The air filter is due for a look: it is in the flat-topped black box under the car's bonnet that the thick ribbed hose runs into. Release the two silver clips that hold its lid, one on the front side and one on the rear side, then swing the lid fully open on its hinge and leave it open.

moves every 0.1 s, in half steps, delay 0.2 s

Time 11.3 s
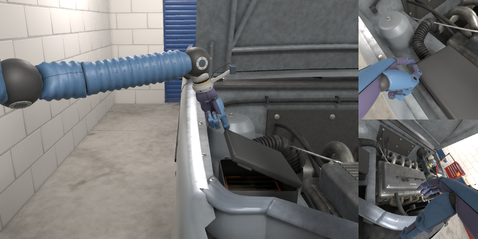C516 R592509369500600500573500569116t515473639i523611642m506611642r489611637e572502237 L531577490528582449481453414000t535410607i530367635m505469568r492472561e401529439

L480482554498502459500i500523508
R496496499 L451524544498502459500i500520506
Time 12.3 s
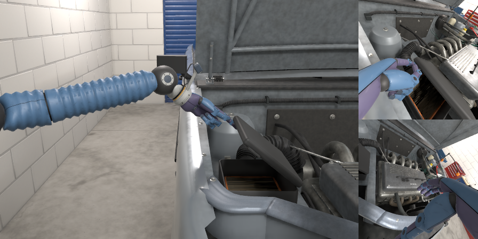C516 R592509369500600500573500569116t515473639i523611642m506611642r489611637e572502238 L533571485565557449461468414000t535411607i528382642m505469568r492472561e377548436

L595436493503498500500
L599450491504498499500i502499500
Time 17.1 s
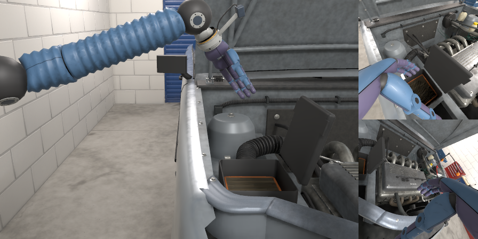C516 R593509369500600500573500569116t515473639i523611642m506611642r489611637e572502237 L543539465553577464478472407116t515527639i523389643m506389642r490388638e391528442

done
